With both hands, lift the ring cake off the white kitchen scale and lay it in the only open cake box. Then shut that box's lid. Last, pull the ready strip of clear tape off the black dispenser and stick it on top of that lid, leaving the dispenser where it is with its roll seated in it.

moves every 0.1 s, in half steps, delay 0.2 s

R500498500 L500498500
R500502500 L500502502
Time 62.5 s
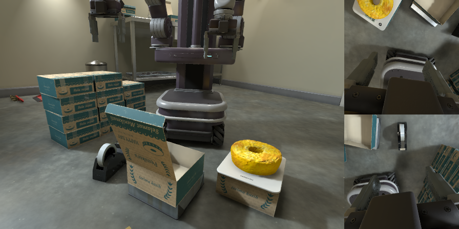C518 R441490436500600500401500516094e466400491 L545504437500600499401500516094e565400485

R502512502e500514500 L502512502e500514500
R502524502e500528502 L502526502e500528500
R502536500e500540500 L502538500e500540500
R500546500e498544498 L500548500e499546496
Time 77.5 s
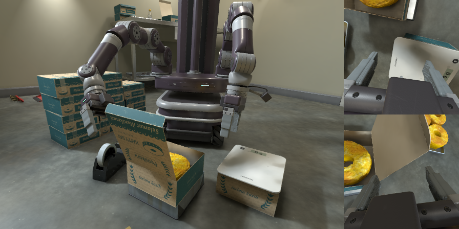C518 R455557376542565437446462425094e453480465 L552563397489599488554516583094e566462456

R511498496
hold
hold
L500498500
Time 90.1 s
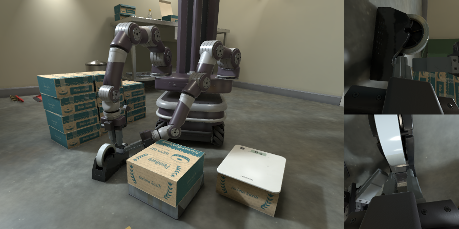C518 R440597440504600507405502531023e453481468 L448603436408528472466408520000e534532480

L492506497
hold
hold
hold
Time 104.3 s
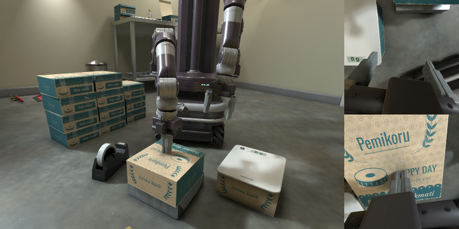C518 R497584400500600500416500554002e492487456 L547560434489599492427498569094e563441470

hold
R500484502
R499464504500500500532
R498440516
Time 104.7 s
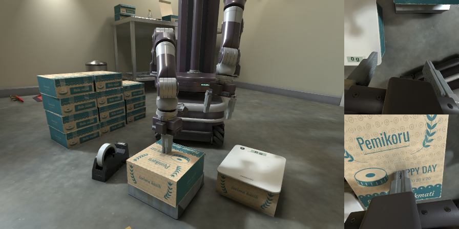C518 R497584400500600500416500554002e492487456 L547560434489599492427498569094e563441470

R497426532500500500540
R496416544500500500540
R495418548502500500531
R496436542502500500500
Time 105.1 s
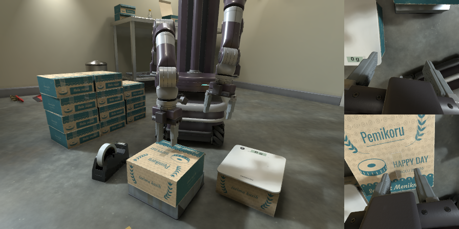C518 R497574404500600500416500554063e491476460 L547560434489599492427497569094e563441470

R498456530
R497476518
hold
hold
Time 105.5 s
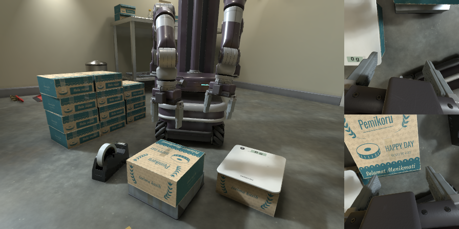C518 R496560412500600500416501554094e491462467 L547560434489599492427497569094e563441470

hold
hold
hold
hold
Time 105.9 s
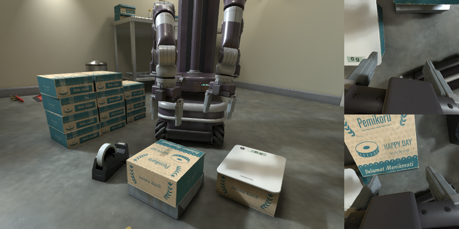C518 R496559413500600500416500554094e491461468 L547560434489599492427498569094e563441470

hold
hold
hold
hold
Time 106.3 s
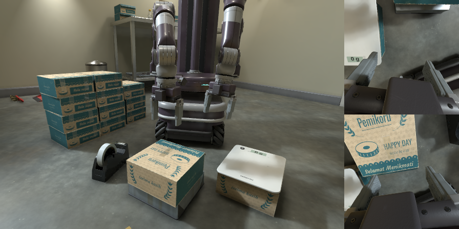C518 R496559413500600500416500554094e491461468 L547560434489599492427498569094e563441470

hold
hold
hold
hold
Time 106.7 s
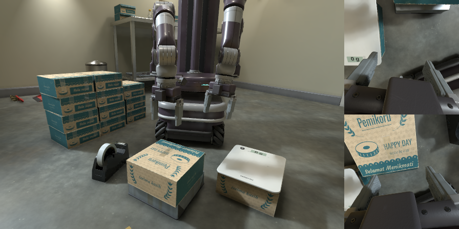C518 R496559413500600500416500554094e491461468 L547560434489599492427498569094e563441470

hold
hold
hold
hold
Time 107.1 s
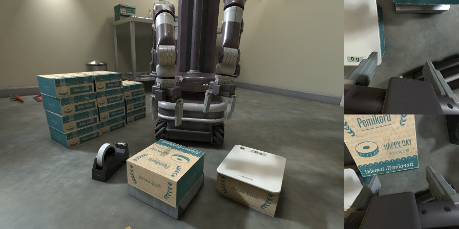C518 R496559413500600500416500554094e491461468 L547560434489599492427498569094e563441470

done
